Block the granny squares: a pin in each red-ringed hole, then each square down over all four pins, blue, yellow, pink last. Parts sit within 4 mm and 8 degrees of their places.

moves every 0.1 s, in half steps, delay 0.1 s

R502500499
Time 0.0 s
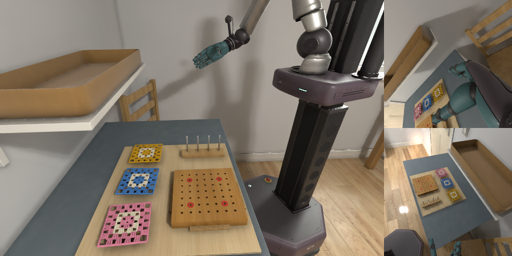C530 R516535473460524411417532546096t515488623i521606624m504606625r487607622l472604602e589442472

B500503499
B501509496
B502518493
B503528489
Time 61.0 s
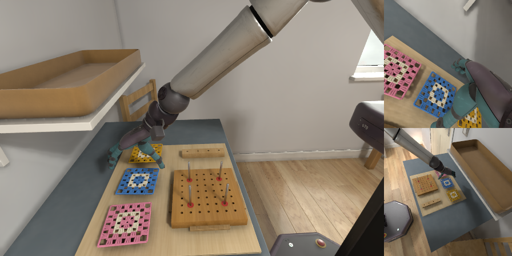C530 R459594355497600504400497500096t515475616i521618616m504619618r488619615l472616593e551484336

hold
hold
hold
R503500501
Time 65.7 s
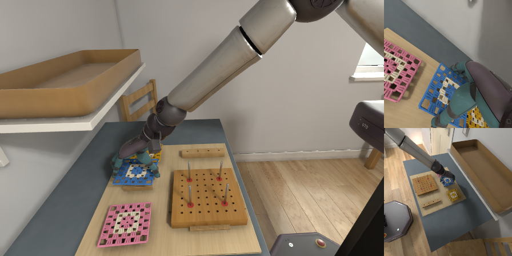C530 R458595356497600504400497501096t515483620i521609623m504606626r488607621l472601604e551485336

R565416483499498498500
R586446480499496498500e553410520
R592474480e549422550
R588494481e544440585
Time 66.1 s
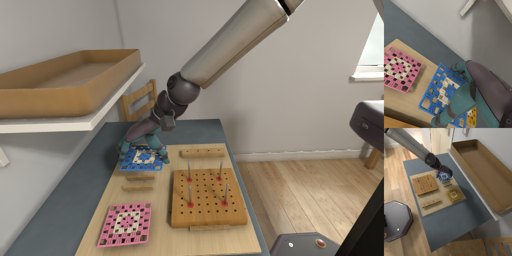C530 R470584353497600503400497500096t515483620i521609623m504606626r488607621l472601604e559470339

R586502480499498498500e543456626
R583502479500496500500e542472639
R581498480e540482625
R586498476500494500500e540488601
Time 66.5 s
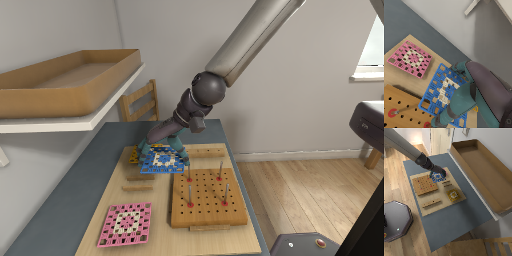C530 R486584349497600504400497499096t515483620i521609623m504606626r488607621l472601604e567463361

R597498471
R607500470498496501500
R607500470498496501500
R592504475
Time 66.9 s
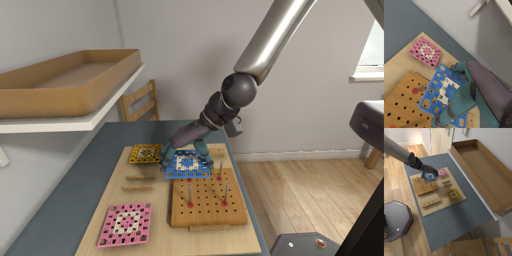C530 R503584344496600503400497496096t515483620i521609623m504606626r488607621l472601604e574461375

R567516482
R541522490499498498500
R520518495
hold
